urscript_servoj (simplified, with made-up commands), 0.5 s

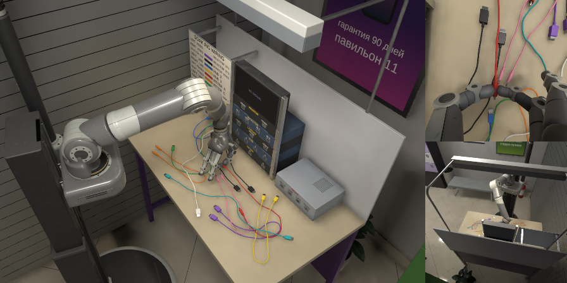R joints 10 69 38 92 130 -64 60, 603 115 54, -2 -23 -97, -94 -34 10, 3, tips 0 -16 158, 30 100 174, 0 11 160, -30 105 172. Torso joints 953. Camera 146 -994 1338, 25 68 -69, 94 -35 0
servoj([0.1703, 1.1969, 0.6696, 1.6029, 2.2719, -1.1111, 1.0421])
rq_move(250)
set_thumb([0.000, -0.016, 0.158])
set_index([0.030, 0.100, 0.174])
set_middle([0.000, 0.011, 0.160])
set_ring([-0.030, 0.105, 0.172])
set_torso([0.953])

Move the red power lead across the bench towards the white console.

servoj([-0.0082, 1.2033, 0.7123, 1.5458, 2.3410, -1.1969, 1.1170])
rq_move(255)
set_thumb([0.000, -0.013, 0.156])
set_index([0.030, 0.097, 0.175])
set_middle([0.000, 0.005, 0.157])
set_ring([-0.030, 0.109, 0.170])
